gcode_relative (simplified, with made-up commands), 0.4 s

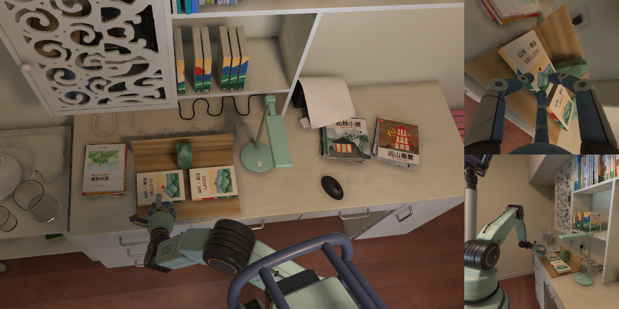R 511 333 105, 83 -23 -51, 2 -90 43, 29, tips 0 -23 147, 19 11 147, -19 11 146. Base. Camera 33 375 1457, 38 -23 -90, -37 -92 8

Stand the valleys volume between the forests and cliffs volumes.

G91 G1 X57.0 Y-14.9 Z-10.4 A1.9 B7.9 C1.9 S29.7
